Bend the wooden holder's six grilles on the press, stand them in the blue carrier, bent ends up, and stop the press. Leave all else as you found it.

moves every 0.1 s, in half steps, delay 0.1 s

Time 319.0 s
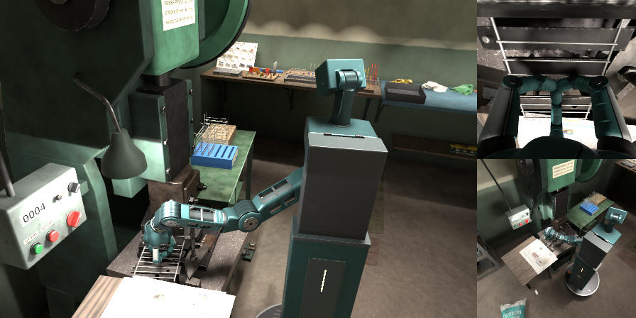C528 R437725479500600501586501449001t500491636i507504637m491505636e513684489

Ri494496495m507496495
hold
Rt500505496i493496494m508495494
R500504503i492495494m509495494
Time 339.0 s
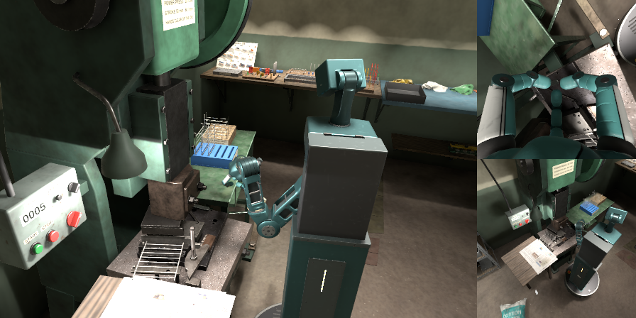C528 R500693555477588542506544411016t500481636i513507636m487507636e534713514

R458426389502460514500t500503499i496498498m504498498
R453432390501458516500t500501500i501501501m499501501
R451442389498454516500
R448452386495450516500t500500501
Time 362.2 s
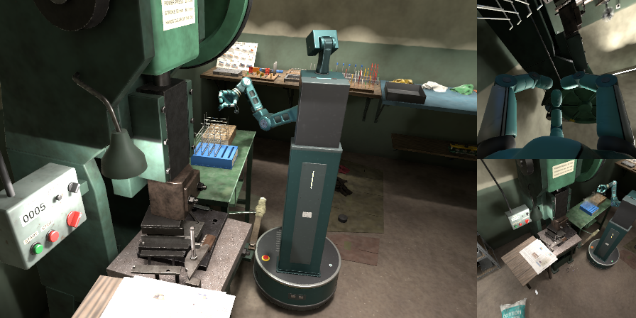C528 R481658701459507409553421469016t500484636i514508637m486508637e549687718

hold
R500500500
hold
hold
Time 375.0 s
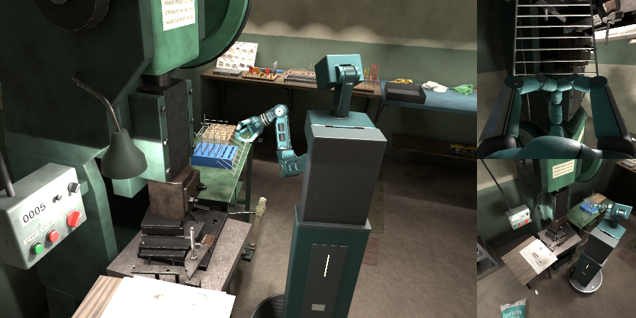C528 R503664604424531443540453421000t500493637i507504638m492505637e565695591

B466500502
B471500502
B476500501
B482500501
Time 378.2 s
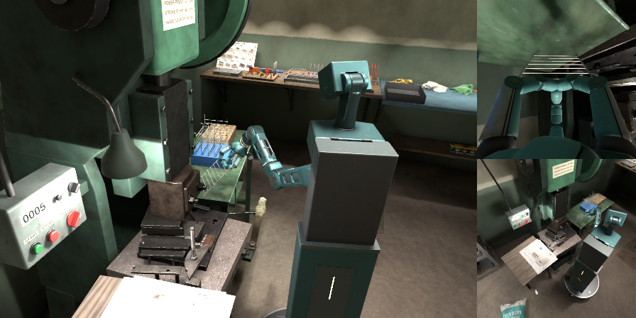C528 R487709621432570477495464407000t500493637i506504638m492505637e552693567

R536554512514500458500
R528560509514500458500
R522562507516500459500m507496496
R516562505516500459500t500504497i494496495m508495495
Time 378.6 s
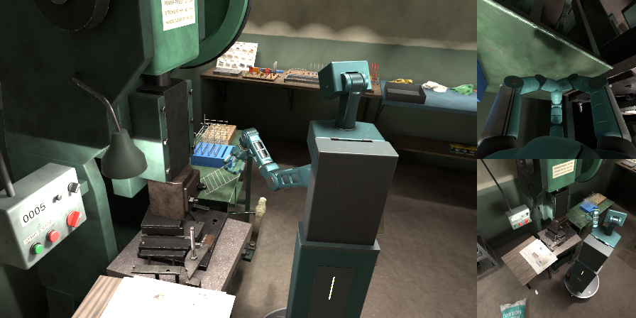C528 R497722625460591486485479403000t500493637i507504637m492505637e549693564

R512558504514500461500t500505496i493496494
R506548502511500468500i492496494m510494494
R502536501508500479500t500506495i492495493m510494493
R500522500506500489500t500505496i493496494m509495494
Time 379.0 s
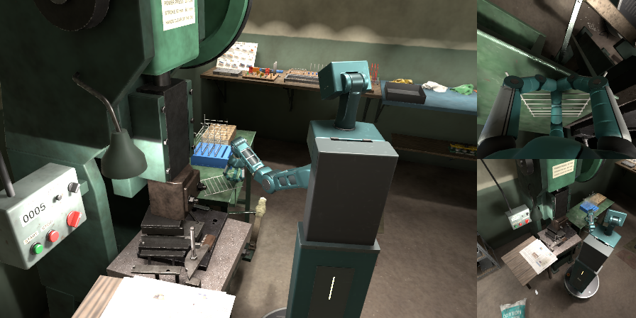C528 R500735626487599495482493402000t500492637i507504637m492505637e543693561

R500510500
R500504500
hold
hold
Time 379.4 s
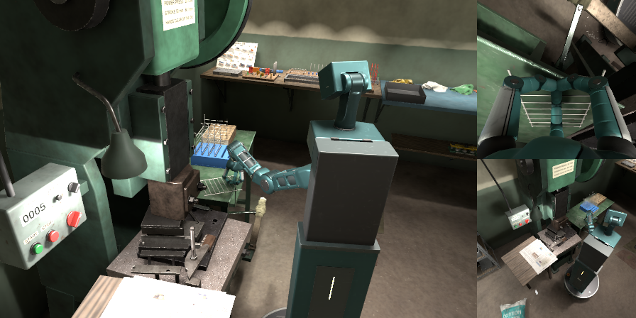C528 R501738626492600497481496402000t500493637i507504637m491505637e542693560

hold
hold
hold
Rt500501497i497498496m505497496
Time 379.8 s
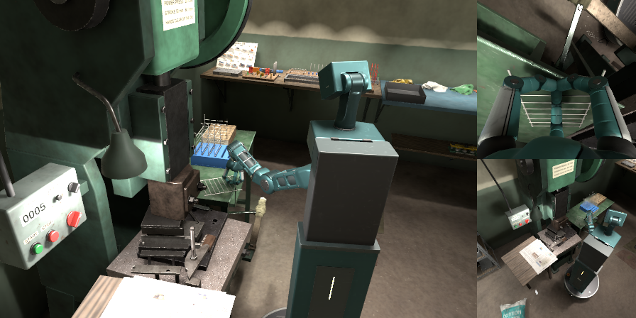C528 R501738626492600497481496402000t500493637i507504637m491505637e542693560

Rt500495499i503502498m499501498
Rt500492500i507504499m495503499
Rt500491501i508504500m494503500
Rt500495501
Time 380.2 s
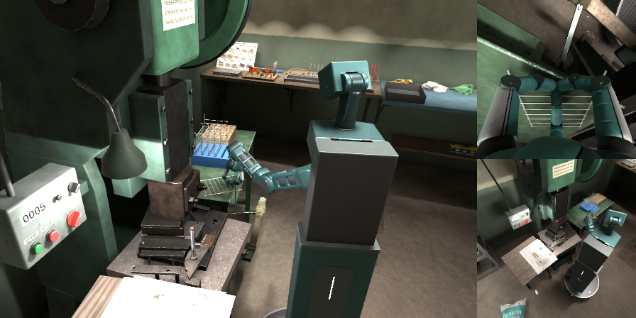C528 R501738626492600497481496402006t500488636i509505636m490506635e542693560

Rt500499500i502501501m498501501
hold
R500498500
R500496500
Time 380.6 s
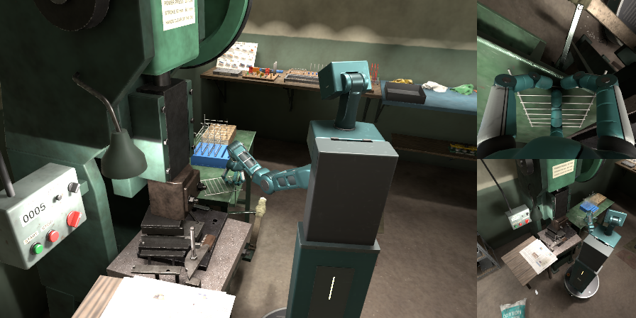C528 R500738626492600497481496402016t500484637i514508637m486508636e542693560

R498490499
R492482497
R480478493500500497500
R456484485502500494500
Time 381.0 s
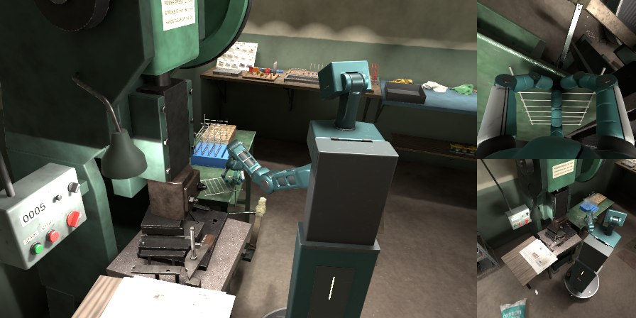C528 R500737626492600497481496402016t500484636i514508637m486508637e542693560

R438494479502500494500
R437502478502500494500
R449508482502500494500
R473516490
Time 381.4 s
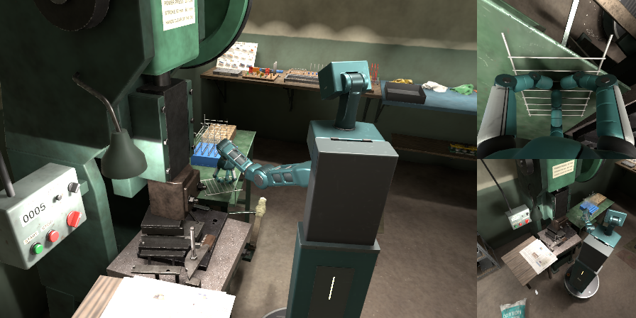C528 R489735622496600498481498402016t500484636i514508637m486508637e533685559

R491520498
R498516499
R500508500
R500504500
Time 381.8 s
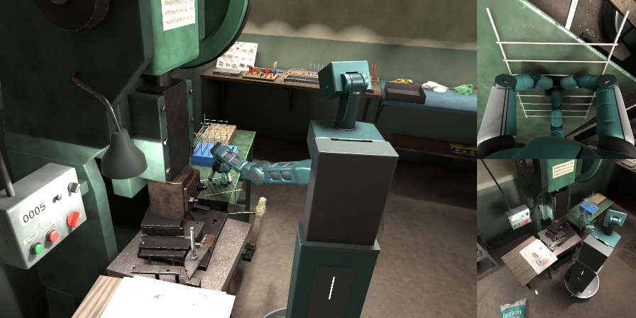C528 R485738621498600499481498402016t500484636i514508637m486508637e530682558

hold
hold
hold
hold
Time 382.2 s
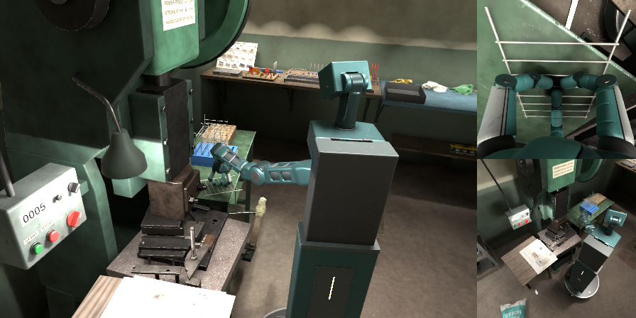C528 R485738621497600499481498402015t500484636i514508637m486508636e530682558

Rt500502500i498499500m501499501
Rt500505500i495497500m504498501
Rt500505500m504498500
Rt500505500i495497500m504498500
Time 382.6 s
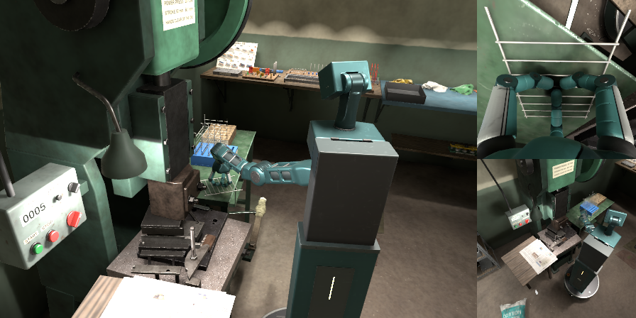C528 R485738621497600499481498402011t500486637i512507637m488507636e530682558

Rt500505500i495497500m504498500
Rt500505500i495497500m504498500
Rt500503500i498499499m501500500
R500492500t500502498i497498497m504498497
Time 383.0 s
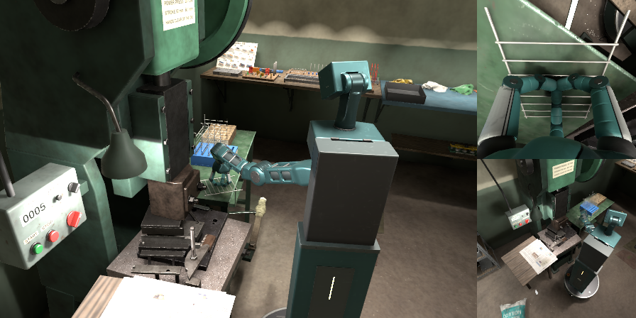C528 R485738621497600499481498402002t500492637i507504638m491505637e530682558

R500478500t500502497i495497495m505497496
R500466500t500504497i494497495m506496496
R500464500
R500476500
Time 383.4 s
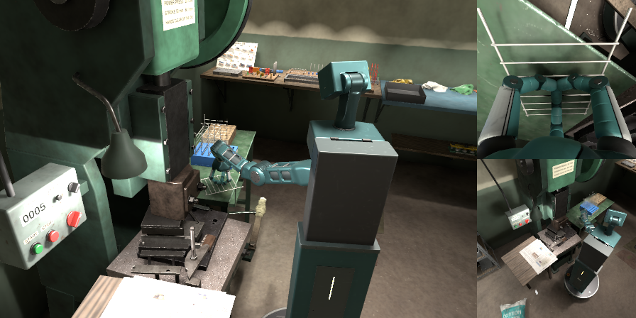C528 R485734621497600499481498402001t500492637i507504637m491505637e530682558

R500490500
R500498500
hold
hold
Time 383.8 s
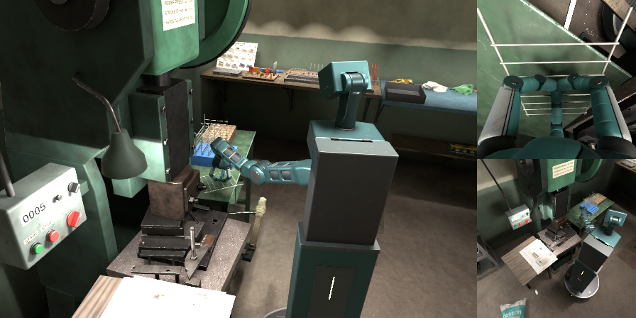C528 R485731621497600499481498402001t500492637i507504637m491505637e530681558

hold
hold
hold
hold
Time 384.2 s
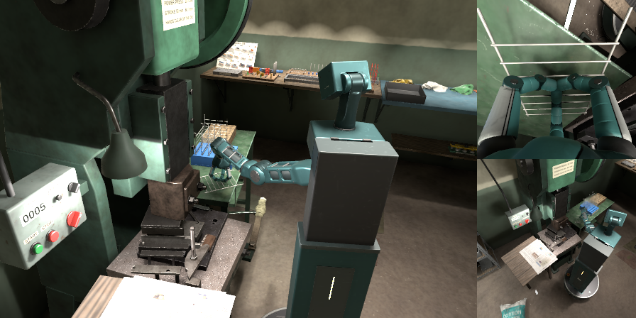C528 R485731621497600499481498402001t500492637i507504637m491505637e530681558

hold
hold
hold
hold
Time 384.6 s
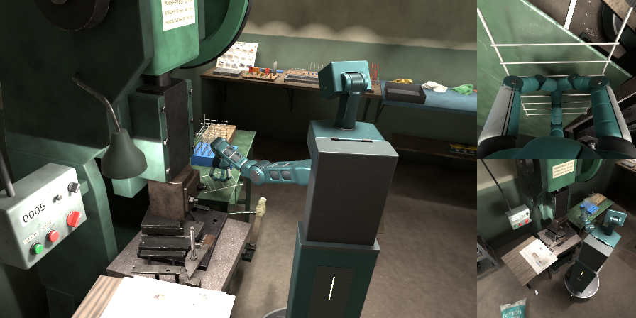C528 R485731621497600499481498402001t500492637i507504637m491505637e530681558

hold
hold
hold
hold
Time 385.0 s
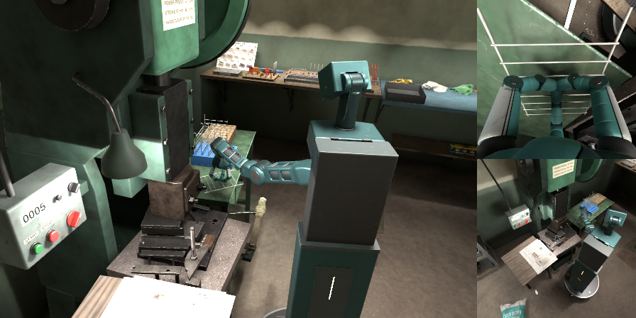C528 R485731621497600499481498402001t500492637i507504637m491505637e530681558

hold
R500490493504502498500
R502476481508502496500
R503458462513502492500
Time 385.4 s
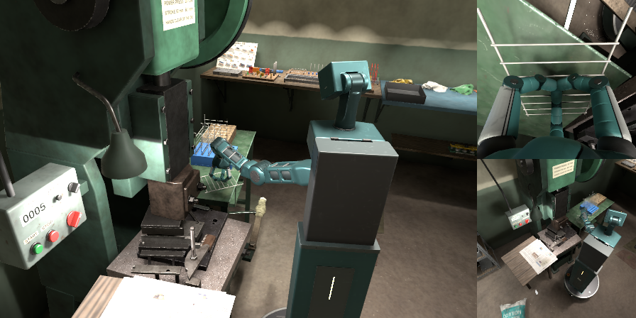C528 R485730620498600500481500402001t500492637i507504637m491505637e530682558

R507444448517502490500
R510434433520504490500
R516428425522504491500
R521426418522504494500
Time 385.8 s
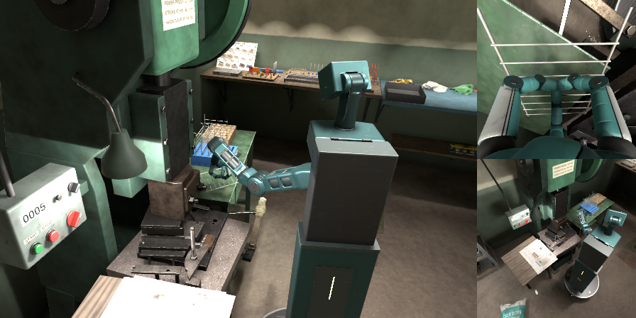C528 R486719610504599513479513403001t500492637i507504637m491505637e529690549

R526424415522504497500
R531422408524504501500
R536422405523504502500
R540424400521502506500
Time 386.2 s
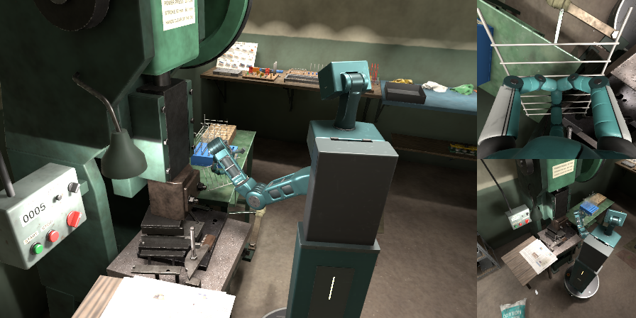C528 R492702592505595530477531408001t500492637i507504637m491505637e527698536

R542424397521500508500
R546426392520500513500
R547428390519498514500
R547434387515492516500
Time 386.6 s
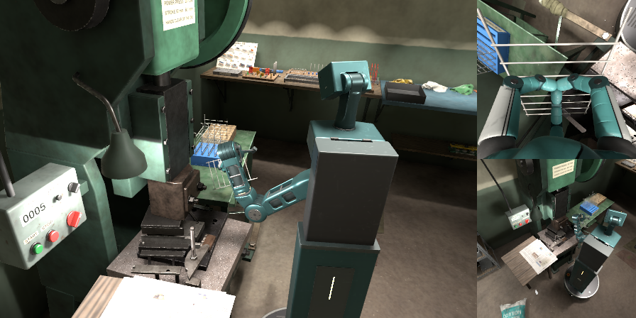C528 R500686570498589546473544414001t500492637i507504637m491505637e525701521

R541438386512486517500t500505497i493496495m507496496
R527448388508480516500
R508462386504472515500t500506496i492495493m508495494
R482478387499462512500
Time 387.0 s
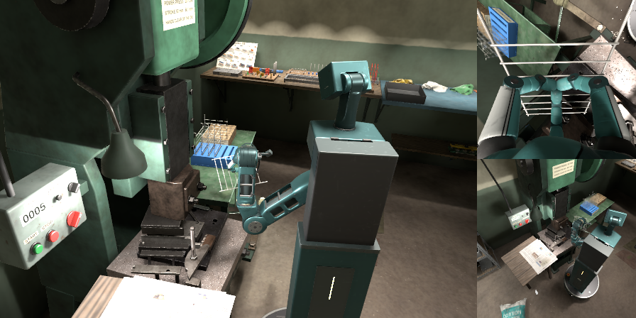C528 R508673546481583553476549416001t500492637i507504638m491505637e521699501

R461490386498452509500t500507495i491495492m510494493
R443500385497444508500i490494491m510494492
R434506388495440506500
R430508393494436508500
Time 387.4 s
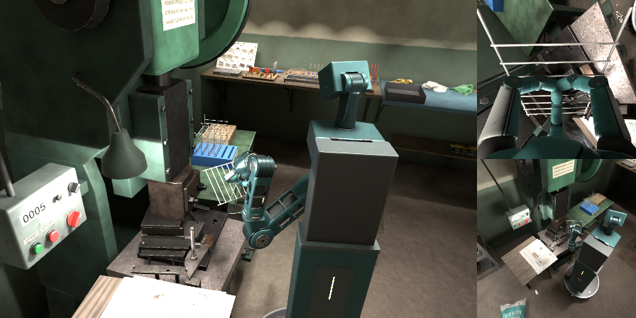C528 R500670521458581542502547412000t500493637i507504638m491505637e524698481

R431510396491434508500
R436508395491434508500
R440506393492436507500
R443504390492440501500
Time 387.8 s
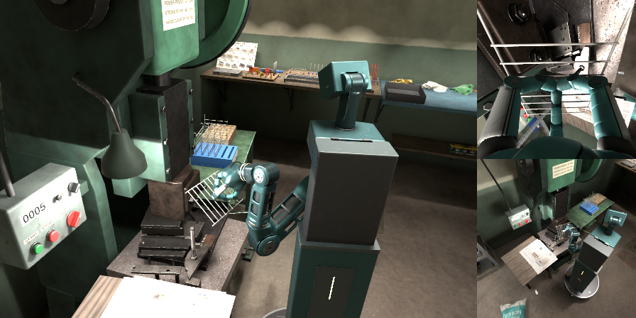C528 R484672497440579513540544420000t500493637i507504638m491505637e528700476

R441502389492444497500
R429504397499450492500
R420506410504458488500
R411510429508468483500
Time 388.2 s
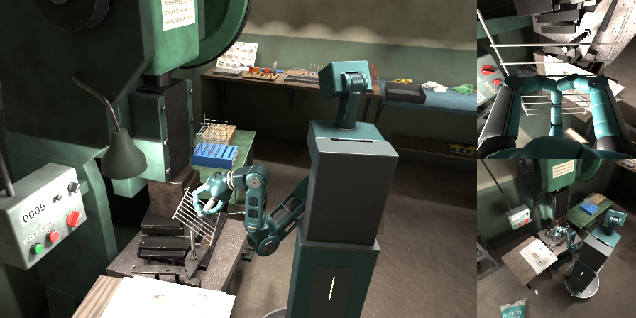C528 R471673473443581487571540442000t500493637i507504638m491505637e527699476

R407518448509478482500
R411532466510486480500
R416548479508492479500
R426568495508498476500
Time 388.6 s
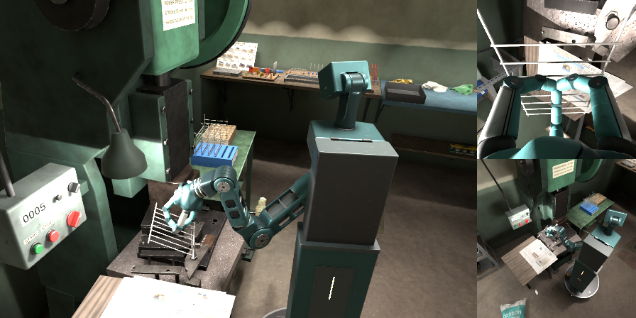C528 R453678460459590484585532458000t500493637i507504638m491505637e520690475

R438586509506504472500
R452600521504510468500
R464610535502514467500
R474610545501514468500
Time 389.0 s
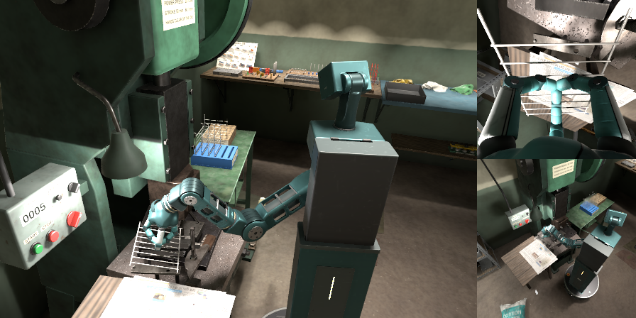C528 R440696461479597489590514458000t500493637i507504638m491505637e515685478

R484604548502514471500
R493578540501512478500
R498550526500510487500
R500524513
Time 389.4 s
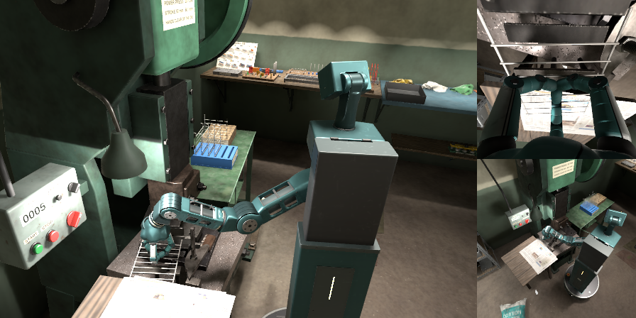C528 R437718470500600491586495450000t500493637i507504638m491505637e512682483

hold
R500500500500500500500
hold
hold
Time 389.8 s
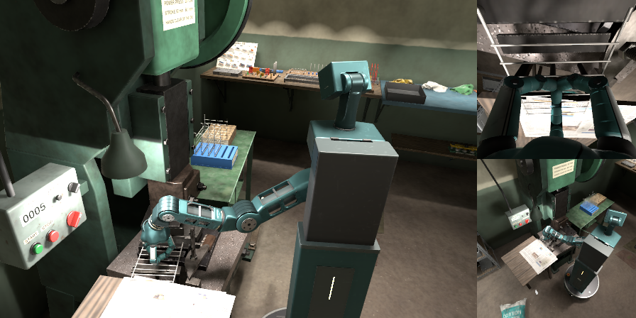C528 R437721471502600490585493447000t500493637i507504638m491505637e512682484

hold
hold
hold
R502504504
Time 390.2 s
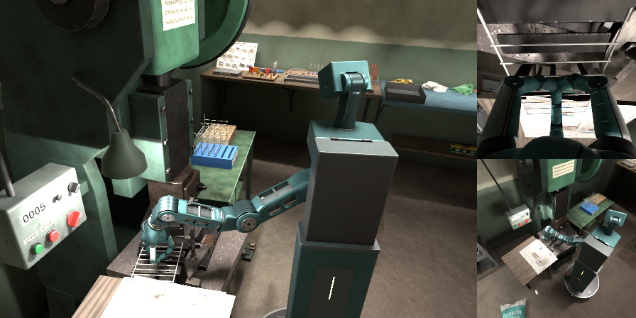C528 R437721471502600490585493447000t500493637i507504638m491505637e512681484

R501508508
R501514516
R500516520502500501500
R500512520510500503500
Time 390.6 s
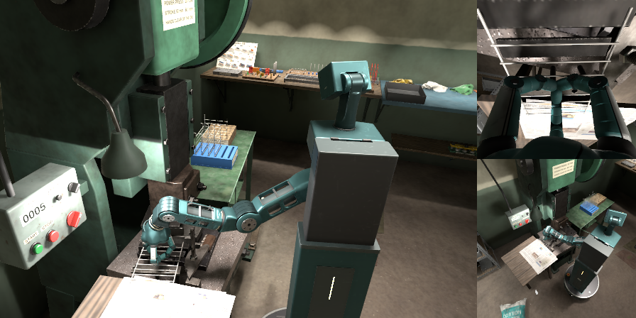C528 R437723473502600490585493447000t500493637i507504638m491505637e512683485

R498506519516500505500
R498506516515500504500
R499504514512500501500
R499502514
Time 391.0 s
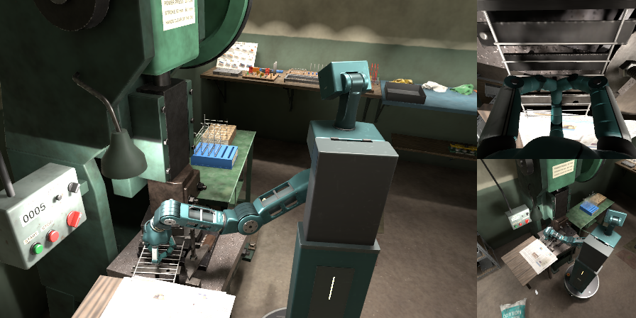C528 R437725477500600499585500447000t500493637i507504637m491505637e513685485

R499504512
hold
R500504503
R500504503
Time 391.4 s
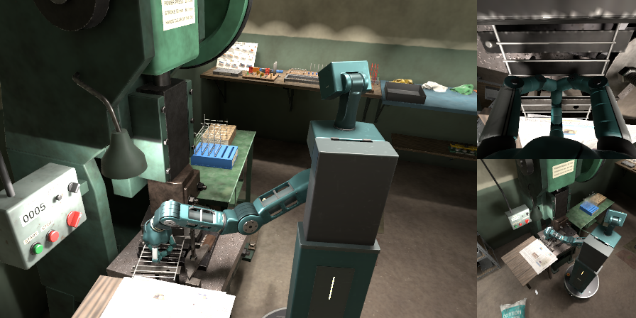C528 R436725479500600502585501447000t500493637i507504637m491505637e513685486

hold
hold
hold
hold
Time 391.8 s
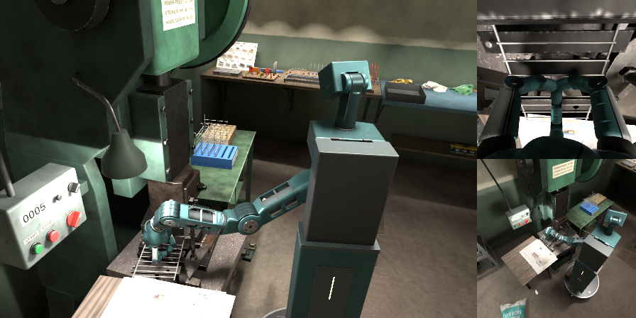C528 R436725479500600502585501447000t500493637i507504637m491505637e513685486

Ri491495492m510494493
Rt500502496i495497494m506496495
Rt500496498i502501497m500500498
Rt500492500i506504499m495503500
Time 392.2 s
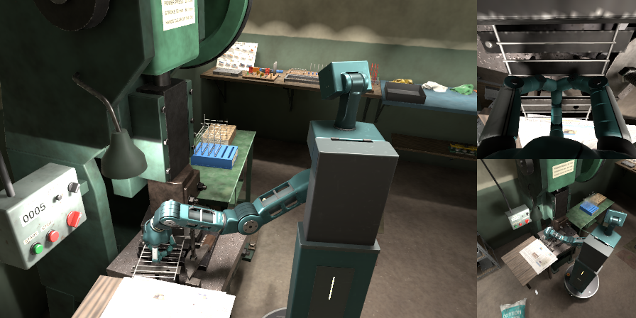C528 R436725479500600502585501447000t500493637i507504637m491505637e513685486

Rt500491501i507504500
Ri506503501m495503502
Rt500498500i503501501m496502502
Rm496502501
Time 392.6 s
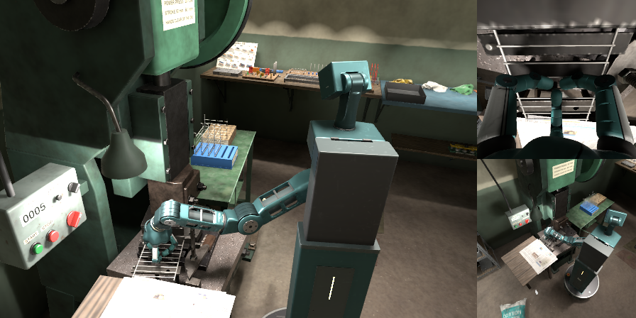C528 R436726480500600502585501447013t500484636i513508636m488507636e513685486

hold
hold
Rm497502502
R498496499
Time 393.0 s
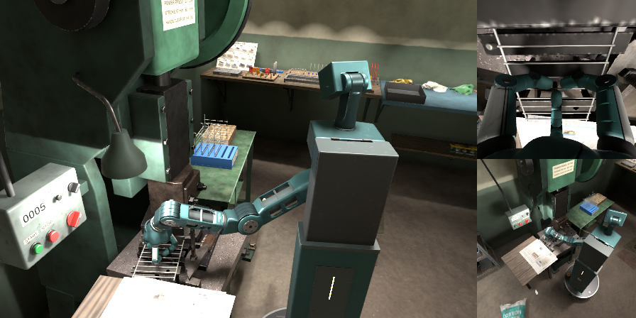C528 R436726480500600502585501447015t500484636i514508636m486508635e513685486

R498490499
R500480497m500500501
R501474496m502499500
R500476493
